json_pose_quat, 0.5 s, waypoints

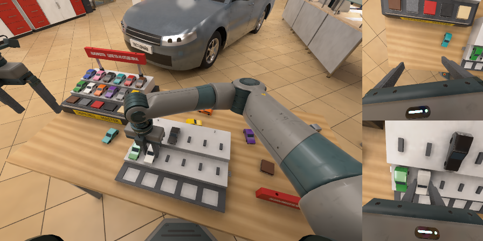R 427 127 60, 0 0 -100, -26 -97 0, 37. L 505 521 238, 0 0 -100, 0 -100 0, 128. Base. Head 0 48. Camera 134 3 593, 67 0 -75, 0 -100 0
{"right": {"position": [0.427, 0.127, 0.060], "rotation": [0.001, 0.992, -0.129, -0.001], "gripper": 0.037}, "left": {"position": [0.505, 0.521, 0.238], "rotation": [0.001, 1.000, 0.000, 0.001], "gripper": 0.128}, "base": [0.000, 0.000, 0.000], "head": [0.001, 0.837]}

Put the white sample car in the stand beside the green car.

{"right": {"position": [0.427, 0.127, 0.056], "gripper": 0.052}, "head": [-0.002, 0.837]}
